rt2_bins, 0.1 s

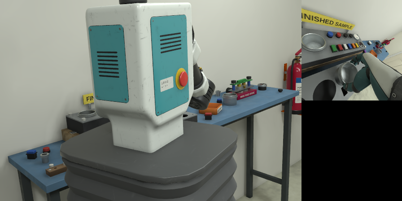R 415 -546 157, 0 0 -100, 38 -93 0, 68, tips 14 6 124, 24 89 125, 6 90 125, -10 43 56, -22 42 51. Base. Camera -483 611 535, 57 -79 -24, -82 -57 -6

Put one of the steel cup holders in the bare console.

0 128 144 126 128 128 121 114 128 128 128 128 128 128 128 128 128 128 128 128 128 128 128 128 128 128
